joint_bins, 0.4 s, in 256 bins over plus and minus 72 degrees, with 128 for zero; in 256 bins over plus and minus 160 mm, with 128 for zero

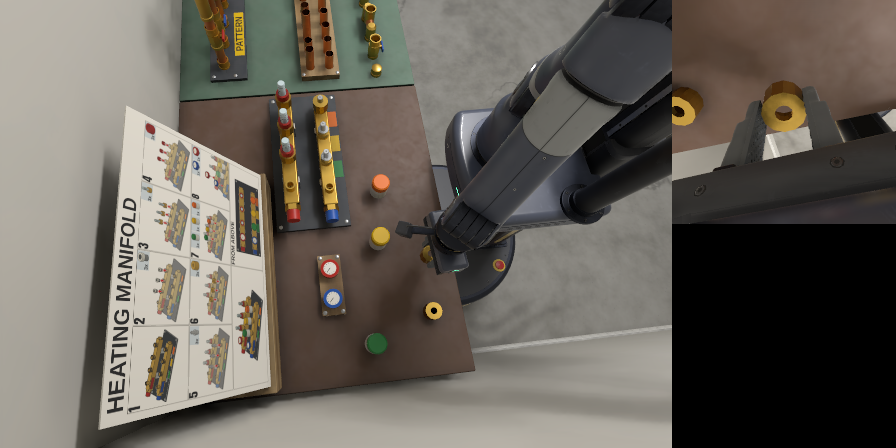R joints -46 32 120 0 28 44, 266 216 63, 0 -1 -100, 4 -100 1, 34. Torso joints 519. Base. Camera 507 369 801, -6 -31 -95, -99 12 3

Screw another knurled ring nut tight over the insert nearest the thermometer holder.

154 114 126 128 143 36 59 128 128 128 128
